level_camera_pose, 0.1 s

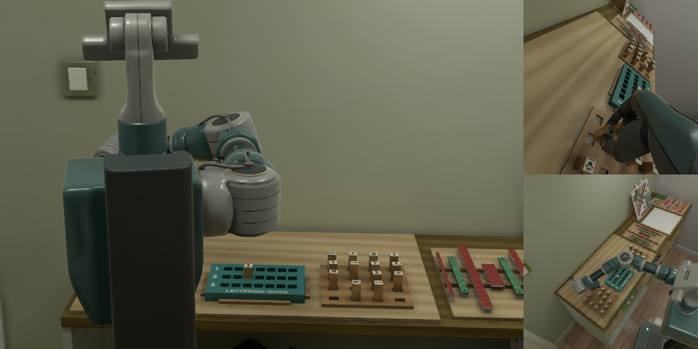R -214 743 1829, 0 100 0, 100 0 -7, 5, tips 15 32 124, 16 59 126, 7 44 68, -10 40 60, -21 40 55. Base. Camera 830, 0 31 95, 100 0 0
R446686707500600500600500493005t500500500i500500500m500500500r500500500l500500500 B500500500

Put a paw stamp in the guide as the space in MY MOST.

R451678706500600500599500516000t502514496i502487496m500500497r500501497l500501498
